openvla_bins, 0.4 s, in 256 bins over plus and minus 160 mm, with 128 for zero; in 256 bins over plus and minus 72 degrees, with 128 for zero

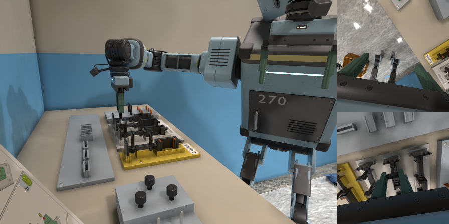R -178 -13 783, -3 96 27, -36 -26 89, 27. L 270 -68 462, -2 96 27, -87 -15 47, 110. Base. Camera 300, 2 -96 -27

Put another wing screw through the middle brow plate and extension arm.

128 135 131 128 128 128 0 128 128 128 128 128 128 255 128 128 128
